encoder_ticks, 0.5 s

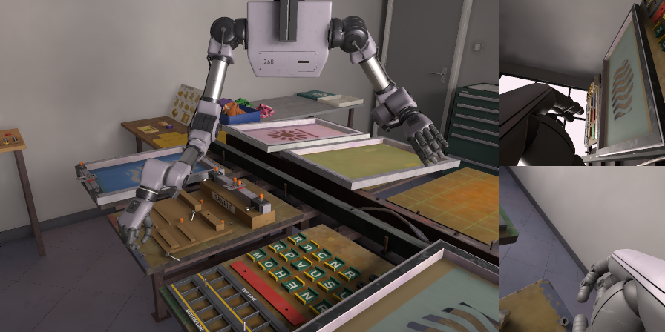R joints 17 11 64 -6 -48 28, 569 -408 37, 0 0 -100, 90 -43 0, 5, tips 16 32 108, 22 61 109, 5 43 74, -11 40 65, -27 38 59. L joints -24 35 132 -11 -51 4, 427 413 282, 42 53 -74, -90 36 -26, 96, tips 15 12 123, 26 -105 124, 5 -106 125, -16 -106 122, -40 -102 103. Torso joints 707. Base. Camera 1503 6 668, -93 -9 -36, -10 100 0
2247,2170,2780,1976,1499,2367,5,16,32,108,22,61,109,5,43,74,-11,40,65,-27,38,59,1776,2446,3552,1928,1463,2091,96,15,12,123,26,-105,124,5,-106,125,-16,-106,122,-40,-102,103,707,0,0,2048

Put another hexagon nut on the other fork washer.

2271,2160,2665,1949,1587,2393,7,15,30,109,22,62,109,5,43,74,-11,40,66,-27,37,59,1777,2445,3552,1928,1462,2090,96,15,12,123,26,-105,124,5,-106,125,-16,-106,122,-40,-102,103,707,0,0,2048
